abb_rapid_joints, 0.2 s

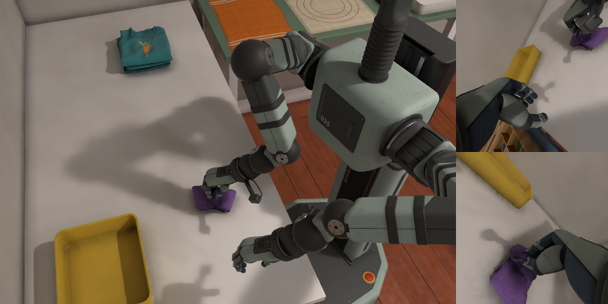R joints 124 -15 47 121 76 7 74, 435 -98 49, 14 -11 -98, 78 -60 18, 0, tips 11 31 104, 18 44 106, 3 44 107, -11 38 103. L joints 141 44 36 122 28 -2 -56, 474 155 137, 1 0 -100, -77 64 -1, 31, tips 12 -18 104, 18 -61 105, 3 -61 106, -11 -61 102. Torso joints 670. Base. Camera 739 476 1001, -34 -55 -76, -85 53 0
T_ROB_R: MoveAbsJ [124.2,-15.2,46.7,120.7,75.5,7.3,73.8], vmax, fine, tool0;
T_ROB_R: g_MoveTo 0.0;
T_ROB_R: Set_thumb [11.2,31.4,104.1];
T_ROB_R: Set_index [17.6,43.6,105.8];
T_ROB_R: Set_middle [3.3,43.9,106.9];
T_ROB_R: Set_ring [-10.9,38.0,102.6];
T_ROB_L: MoveAbsJ [140.9,43.8,36.2,122.2,27.5,-1.8,-55.8], vmax, fine, tool0;
T_ROB_L: g_MoveTo 31.2;
T_ROB_L: Set_thumb [12.4,-17.6,104.5];
T_ROB_L: Set_index [17.6,-61.5,104.9];
T_ROB_L: Set_middle [3.3,-61.4,105.5];
T_ROB_L: Set_ring [-10.6,-61.3,102.4];
Set_torso [669.9];
Set_base [0.0,0.0,0.0];

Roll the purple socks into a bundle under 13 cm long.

T_ROB_R: MoveAbsJ [124.9,-15.3,47.8,120.3,74.9,4.8,73.7], vmax, fine, tool0;
T_ROB_R: Set_thumb [18.7,71.4,77.8];
T_ROB_R: Set_index [15.5,18.1,90.7];
T_ROB_R: Set_middle [4.5,27.7,97.4];
T_ROB_R: Set_ring [-10.8,37.7,102.4];
T_ROB_L: MoveAbsJ [140.8,43.8,36.2,122.2,27.5,-1.7,-55.8], vmax, fine, tool0;
T_ROB_L: Set_thumb [12.4,-17.2,104.5];
T_ROB_L: Set_index [17.8,-61.9,105.1];
T_ROB_L: Set_middle [3.2,-61.4,104.7];
T_ROB_L: Set_ring [-10.6,-60.6,102.3];
Set_base [0.0,-0.1,0.0];
